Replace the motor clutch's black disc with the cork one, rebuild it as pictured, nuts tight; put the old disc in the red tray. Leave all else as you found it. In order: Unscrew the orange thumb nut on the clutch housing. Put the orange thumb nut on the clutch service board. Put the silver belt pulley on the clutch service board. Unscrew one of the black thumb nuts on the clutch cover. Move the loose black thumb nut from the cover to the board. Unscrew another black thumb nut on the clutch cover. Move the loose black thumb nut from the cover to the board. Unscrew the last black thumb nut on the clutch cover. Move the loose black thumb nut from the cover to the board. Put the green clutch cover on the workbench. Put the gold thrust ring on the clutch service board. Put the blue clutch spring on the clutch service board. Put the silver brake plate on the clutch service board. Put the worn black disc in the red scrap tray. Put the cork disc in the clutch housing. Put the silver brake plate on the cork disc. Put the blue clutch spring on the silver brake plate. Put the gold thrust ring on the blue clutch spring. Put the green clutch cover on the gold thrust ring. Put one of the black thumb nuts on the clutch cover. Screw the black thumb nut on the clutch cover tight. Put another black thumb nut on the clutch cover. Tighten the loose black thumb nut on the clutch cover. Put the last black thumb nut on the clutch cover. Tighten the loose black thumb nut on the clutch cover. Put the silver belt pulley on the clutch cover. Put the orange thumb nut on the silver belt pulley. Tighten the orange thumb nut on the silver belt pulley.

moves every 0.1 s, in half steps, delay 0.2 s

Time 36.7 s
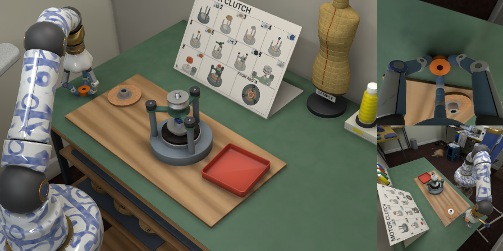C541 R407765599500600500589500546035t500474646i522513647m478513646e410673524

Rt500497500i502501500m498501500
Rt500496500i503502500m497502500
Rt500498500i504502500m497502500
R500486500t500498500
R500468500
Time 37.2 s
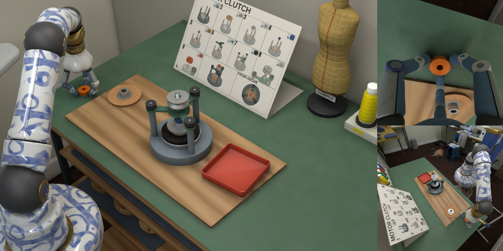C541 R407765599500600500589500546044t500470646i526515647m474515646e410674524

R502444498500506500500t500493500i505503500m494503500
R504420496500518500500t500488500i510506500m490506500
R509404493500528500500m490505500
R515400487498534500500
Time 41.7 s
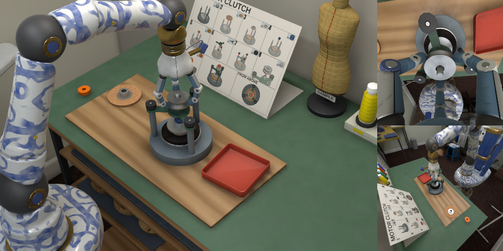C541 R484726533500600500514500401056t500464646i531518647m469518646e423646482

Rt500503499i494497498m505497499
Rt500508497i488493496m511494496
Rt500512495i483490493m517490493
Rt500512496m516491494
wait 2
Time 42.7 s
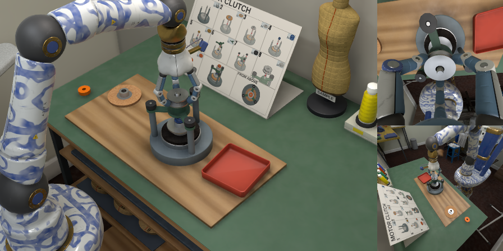C541 R484722533500600500514500401050t500467646i528516646m471516646e422645481

R513452473498508500500
R525460446500514500500
R535476423500520500500
R541492407500522502500
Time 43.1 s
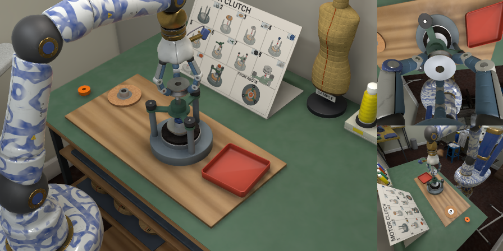C541 R487712527500600500508500400050t500467646i528516646m471516646e421644478

R545498402500524502500
R546498400500526500500
R545500402498528498500
R545500402498528500500
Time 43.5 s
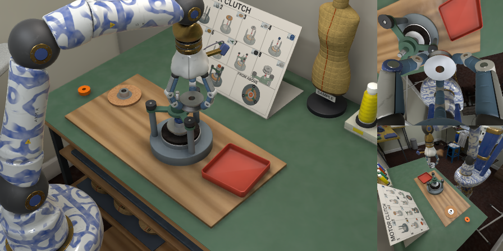C541 R497711503500600501487501401050t500467646i528516646m471516646e422643472

R543504402498528500500
R543510404500528500500
R543518406500530500500
R543530408498530500500
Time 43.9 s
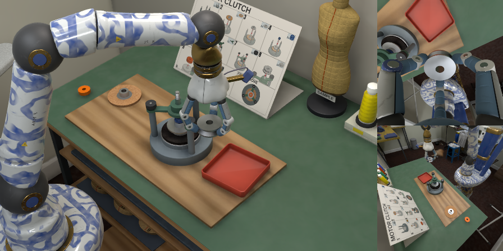C541 R506712484499600501468500405050t500467646i528516646m471516646e426644469

R540546413498530500500
R536560421498530498500
R530576433498528498500
R523586446498526498500
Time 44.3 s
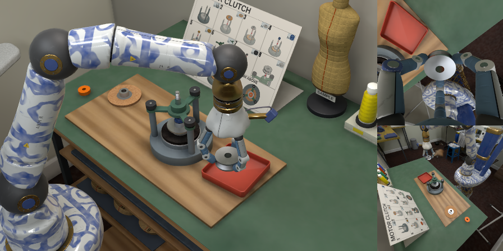C541 R514722464499600500447500415050t500467646i528516646m471516646e435647468

R518596460500526500500
R513600471500524500500
R510602481498522498500
R505598488498520498500i485490495
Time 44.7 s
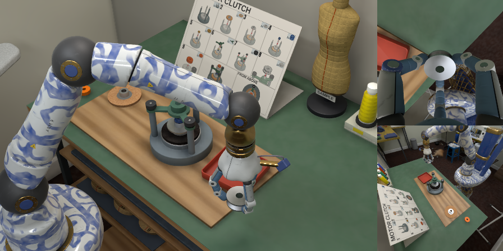C541 R519743454499600500431500428050t500467646i528516646m471516646e444652469

R500582496500514498500
R500564500500508498500
R500540502
R500522502
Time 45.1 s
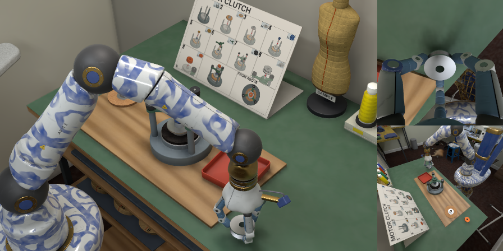C541 R519762452500600500423500436050t500467646i529516646m471516646e452658471

R498510500500500500500
hold
hold
hold
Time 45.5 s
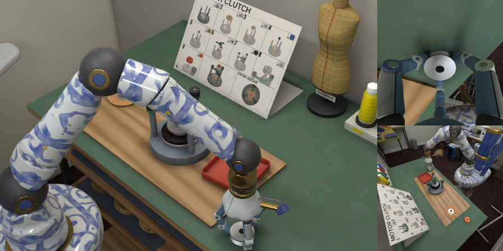C541 R519765453500600500423500436050t500467646i528516646m471516646e453659471

R500500502500498500500t500506499i492495498m508496498
Rt500499500i499500500m501500500
Ri501500500m499500500
Rt500499500i501501500m499501500
Rt500498500i502501500m498501500
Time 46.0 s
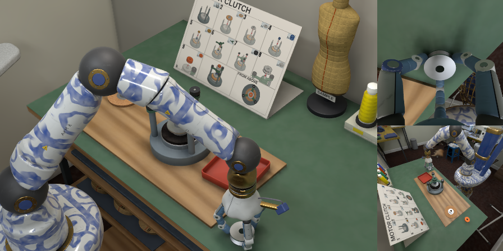C541 R519765453500600500423500436053t500465646i530517647m470517646e453659471

Rt500497500i502501500m498501500
Rt500493500i507504500m494504500
hold
hold
R500480500
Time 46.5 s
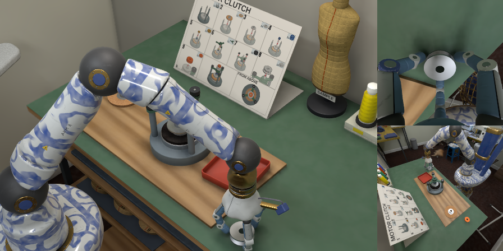C541 R519765453500600500423500436067t500458646i536520647m465521646e453659471

R500460500
R500434502500496500500
R499414506500494500500t500502500i497499500m502499500
R495402514500494500500t500508500i492496500m507496500
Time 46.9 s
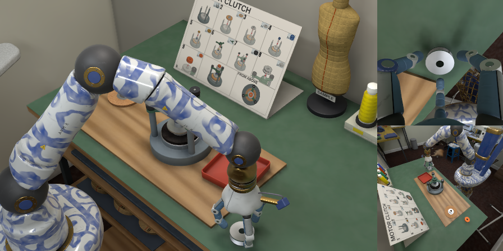C541 R519754453500600500425500434069t500458646i537521647m464521646e449656471

R494398524500492502500t500511500i489494500m510494500
R491402535500490502500t500511500i489494500m510494500
R487408549500490502500t500501500i498499499m502499500
R484418563500490500500t500505499i492496498m507496498
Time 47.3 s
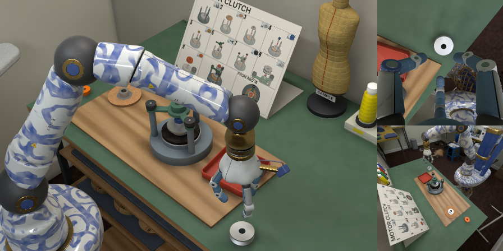C541 R518735458500600500428500430049t500468646i528516647m472516646e440650470

R481430575500490500500t500504500i497498500m503498500
R478444586502490502500t500503499i496497499m504498499
R475456594502488502500t500507498i491495497m509495497
R475470598500488502500t500499500i500500501m499500500
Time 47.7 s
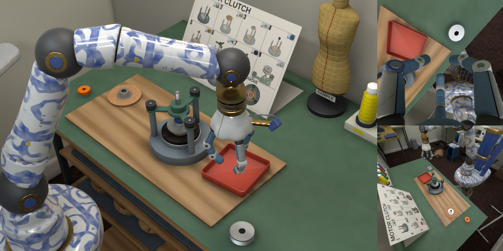C541 R514719474500600500434500425039t500472646i523513646m476514646e433647472

R472480600500488500500t500503500i495498499m504497499
R472488602502488500500t500498502i505503502m496502503
R472494602502488500500t500501500i498499499m502499500
R472498604500488502500t500499501i504502501m497502502
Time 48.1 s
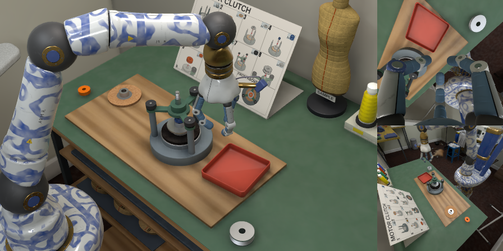C541 R508713497500600500441500419032t500474646i519511645m480512645e429646476

R472500604500490502500
R472502604502490500500e505512529
R472500602502490500500i502501501
R472500600502490500500
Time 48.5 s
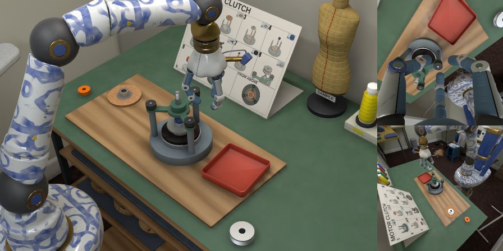C541 R502713520500600499448499414037t500473646i522513646m477513647e429649484

R472504602502490500500
R475522590502490500500
R481540573500490500500
R488542545500492500500
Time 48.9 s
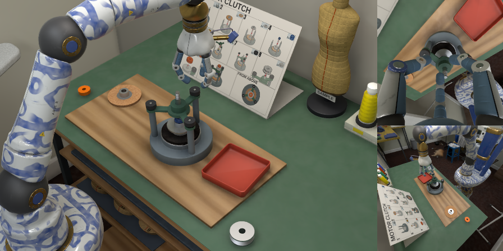C541 R496717544500600500456499410038t500473647i523514647m477513647e431654493

R496536518502494500500
R498520502
hold
hold
